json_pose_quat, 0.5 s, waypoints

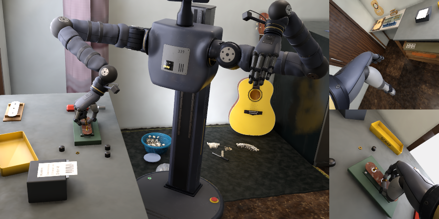R 469 -209 36, -1 0 -100, 86 -51 -1, 1, tips 17 34 106, 18 57 108, 6 44 68, -10 40 61, -21 40 55. L 374 410 346, 0 0 -100, -100 0 0, 96, tips 15 12 123, 21 -106 124, 4 -106 125, -13 -107 122, -28 -104 102. Camera 1607 670 740, -83 -39 -40, -45 89 6
{"right": {"position": [0.469, -0.209, 0.036], "rotation": [0.001, -0.868, -0.497, 0.003], "gripper": 0.001, "thumb": [0.017, 0.034, 0.106], "index": [0.018, 0.057, 0.108], "middle": [0.006, 0.044, 0.068], "ring": [-0.010, 0.040, 0.061], "little": [-0.021, 0.040, 0.055]}, "left": {"position": [0.374, 0.410, 0.346], "rotation": [0.001, 0.707, -0.707, 0.000], "gripper": 0.096, "thumb": [0.015, 0.012, 0.123], "index": [0.021, -0.106, 0.124], "middle": [0.004, -0.106, 0.125], "ring": [-0.013, -0.107, 0.122], "little": [-0.028, -0.104, 0.102]}}

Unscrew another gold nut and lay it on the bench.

{"right": {"position": [0.469, -0.207, 0.035], "rotation": [0.002, -0.526, -0.851, 0.003], "gripper": 0.000, "thumb": [0.018, 0.040, 0.103], "index": [0.019, 0.051, 0.105], "middle": [0.006, 0.044, 0.063], "ring": [-0.010, 0.041, 0.057], "little": [-0.021, 0.041, 0.051]}, "left": {"position": [0.374, 0.411, 0.346], "rotation": [0.000, 0.713, -0.701, 0.000]}}
